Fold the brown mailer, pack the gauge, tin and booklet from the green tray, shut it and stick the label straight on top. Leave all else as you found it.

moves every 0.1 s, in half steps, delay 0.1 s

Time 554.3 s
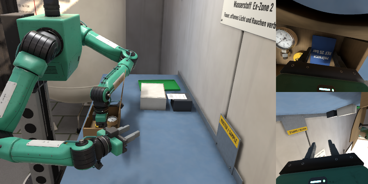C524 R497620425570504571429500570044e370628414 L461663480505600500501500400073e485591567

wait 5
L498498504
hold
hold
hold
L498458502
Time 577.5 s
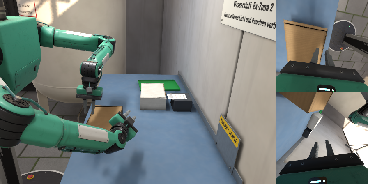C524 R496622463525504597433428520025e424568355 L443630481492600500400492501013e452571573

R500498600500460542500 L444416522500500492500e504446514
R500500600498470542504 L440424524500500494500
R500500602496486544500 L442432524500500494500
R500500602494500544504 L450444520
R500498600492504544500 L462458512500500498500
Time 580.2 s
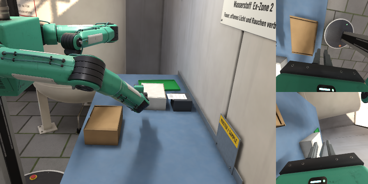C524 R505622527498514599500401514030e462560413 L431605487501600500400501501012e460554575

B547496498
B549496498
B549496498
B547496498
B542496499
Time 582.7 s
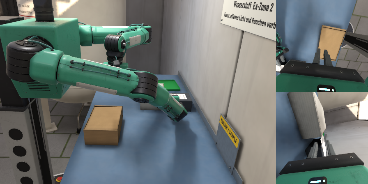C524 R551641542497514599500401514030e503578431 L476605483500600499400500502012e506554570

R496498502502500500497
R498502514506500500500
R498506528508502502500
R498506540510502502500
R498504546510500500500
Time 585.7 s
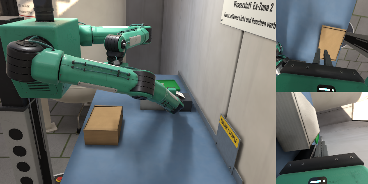C524 R548632556498507600501400507000e502579440 L476605483500600499400500502012e506554570

R447440445
R433458421500500502500
R425476407500502508500
R423490403502502512500
R423498401502502514500
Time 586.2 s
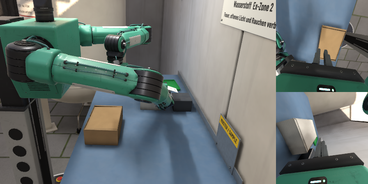C524 R532621537499507600504400507000e505569412 L476605482500600499400500502012e506554570

R423498401500500514500e471508388
R423498401500500514500e465506394
R423500401502502514500e459502398
R423502401500502514500
R421502403500502514500
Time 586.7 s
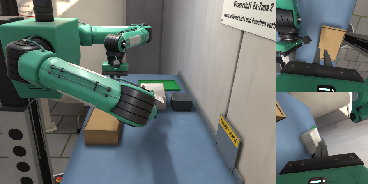C524 R511621510501506600517402506000e496570380 L476605482500600499400500502012e506554570

R413500411500502512500
R405502421500502514500 L498502500
R395502433502502514500 L492512500
R389502445500502514500 L486526500
R385502449500502512500 L482538500
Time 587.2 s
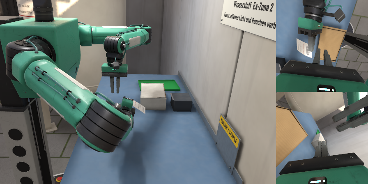C524 R485621488503506600529405505000e479571356 L475607482500600499400500502012e506554570

R385502453500500510500e427522443 L480544500
R392502467 L482542498
R404502481 L484536500
R426502493 L486528502500502500500
R448502501500500500500 L490518502
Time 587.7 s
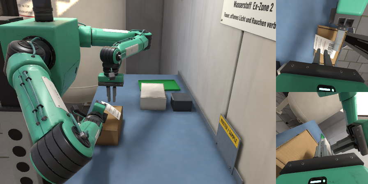C524 R457622479503507600535406505000e460578341 L471618481500600500400500502012e506562567

R472502504 L494508500
R490500504
hold
hold
hold
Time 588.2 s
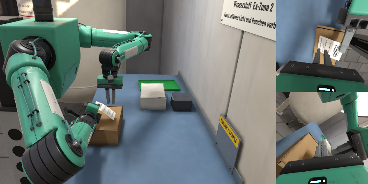C524 R452622479503507600535406505000e455582340 L470620481500600500400500503012e506563566

hold
R498500504 L498498504
R498500506
hold
hold
hold
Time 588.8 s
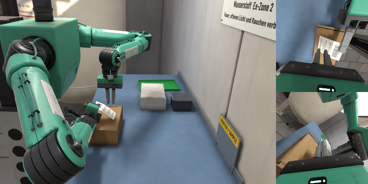C524 R452623479503507600535406505000e456583340 L470620482500600500400500503012e506563567

R498510504506498500500 L502512502
R496520506512498500500 L504524502
R496526506508498500500 L502530502
R496528504 L498534502
R490528502 L496544500
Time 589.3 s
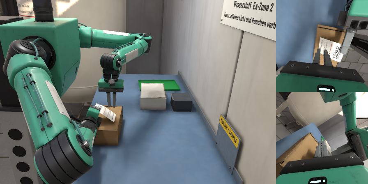C524 R452627480501501600534406501000e459585343 L471625482500600500400500503012e505566567

R486530502 L498552500
R486528502 L498554502
R488524502 L498550502
R492514502 L498538502
L498528502
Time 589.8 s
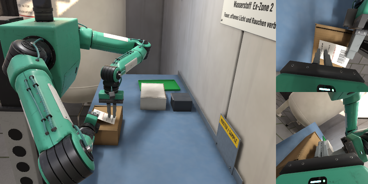C524 R450635480501501600535406501000e460589345 L471639481500600500400500503012e504575567

L498520502
L498514502
L498506502
L498504502
hold
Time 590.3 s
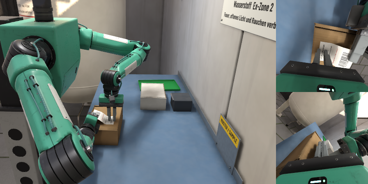C524 R450635480501501600534406501000e460590346 L471643481500600500400500503012e503578567

hold
R498496502500500500512
R496494500
R486492500
R476490498 L498502502
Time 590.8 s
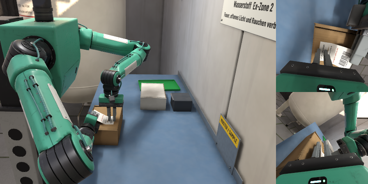C524 R449634480501501600535406501012e460589345 L471643481501600500400501503012e503578567

R466488494 L498490502
R462488486500502500518 L492478502500500500516
R474490466498514498500 L452474503e506490482
R489494442496526498500 L416482503
R499494420494534498500 L436500503
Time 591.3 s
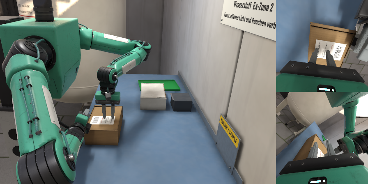C524 R442632474509502600534406499030e450589340 L464639482501600500400501503028e504576565

R509494408492538496500e373444439 L476518502
R527492410492542496500 L496524502500498502500
R541490416492542496500 L500522502
R547488427492538496500 L500512504
R545490438494534498500
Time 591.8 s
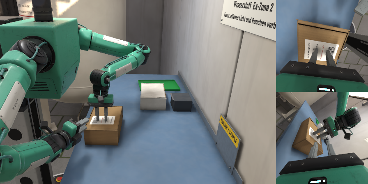C524 R448630449544508589530405494030e421574325 L458644482500600500400500502028e503581562

R536492452496526498500 L500492504
R524494470496518498500 L496478504
R512494486 L476472502
L456480502
L466500502
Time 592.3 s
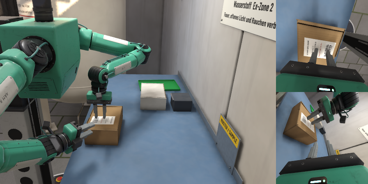C524 R455628439559511580527404493030e413566323 L455640482500600500400500502028e504579561

L486518502
L498524502
L498522502
L498512502
hold
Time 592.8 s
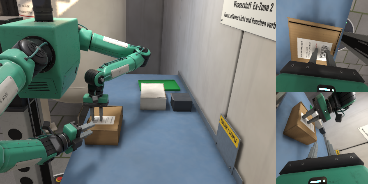C524 R455628439559510580527404493030e413566323 L452644482500600500400500502029e503583559

hold
R498500502
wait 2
L498488502
L500470502500500500532
L510450508
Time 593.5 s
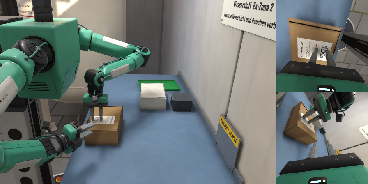C524 R455628439559510580527404492030e413566323 L452643482500600500400500502028e503583559

L524438514
L540428524
L552424533
L564438545
L575456555
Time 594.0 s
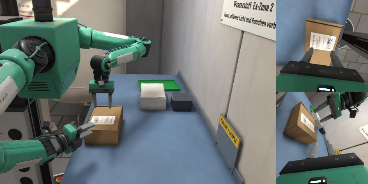C524 R455628439559510580527404492030e413566323 L461626487500600500400500502060e505570568

L581468559e471460598
L581472559e467462590
L575474555
L565478547
L548484537
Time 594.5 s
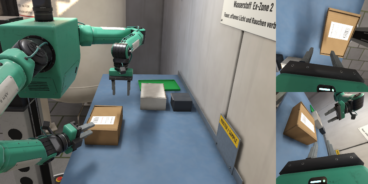C524 R455628439559510580527404493030e413566323 L482616502500600500400500502060e497559593

L532488526
L516492514
hold
hold
hold
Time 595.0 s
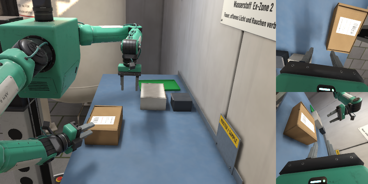C524 R455628439559510580527404492030e413566323 L491613507500600500400500502060e493557600

hold
L498500502
hold
hold
hold
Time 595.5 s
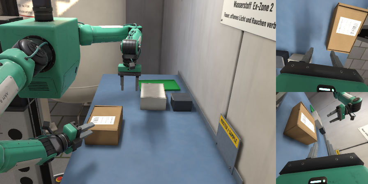C524 R455628439559510580527404492030e413566323 L491614507500600500400500502060e493557600

hold
hold
hold
hold
hold
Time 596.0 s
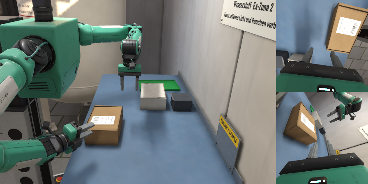C524 R455628439559510580527404492030e413566323 L491614507500600500400500502060e493557600

done
